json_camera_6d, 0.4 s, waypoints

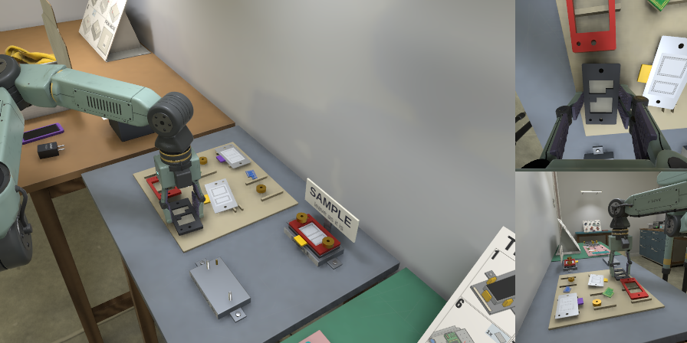R -168 89 961, -1 81 59, 90 -25 35, 55. Base. Camera 673, 1 -80 -59
{"arm": {"position": [-0.168, 0.089, 0.961], "rotation": [-0.432, -0.535, 0.726, 0.902, -0.249, 0.353], "gripper": 0.055}, "base": [0.000, 0.000, 0.000]}

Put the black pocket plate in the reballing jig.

{"arm": {"position": [-0.158, 0.065, 0.919], "rotation": [-0.088, -0.591, 0.802, 0.996, -0.050, 0.072], "gripper": 0.046}, "base": [0.000, 0.000, 0.000]}
